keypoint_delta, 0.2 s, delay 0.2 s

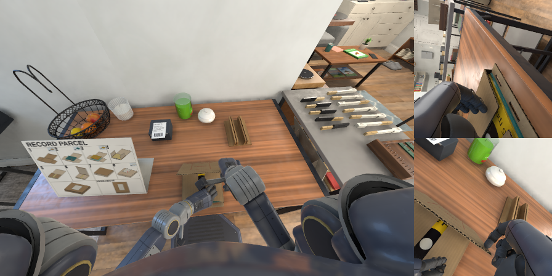R 64 539 184, 1 100 -10, -9 10 99, 42, tips 15 8 119, 15 86 120, 6 43 74, -10 40 66, -22 39 59. L -19 679 154, -2 78 62, -99 5 -10, 46, tips 15 -23 127, 20 -79 126, 4 -88 125, -12 -97 121, -28 -98 106. Base. Camera 711, 0 82 57, 100 0 0

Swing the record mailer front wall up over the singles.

R501519481500496486500502494t500499500i500500500m500500500r500500501l500500500 L498499496474502499529499503t500520499i501487500m500494500r500500500l500500500 B500500500
